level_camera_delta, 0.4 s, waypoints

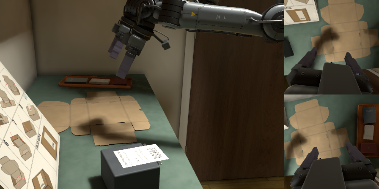R -116 233 1185, -45 89 -8, -17 0 99, 94. L -54 234 915, -41 91 4, 9 0 100, 94. Base. Camera 1242, 1 33 94, 100 -2 0

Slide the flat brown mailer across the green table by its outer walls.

R500599500 L500598500 B500500500
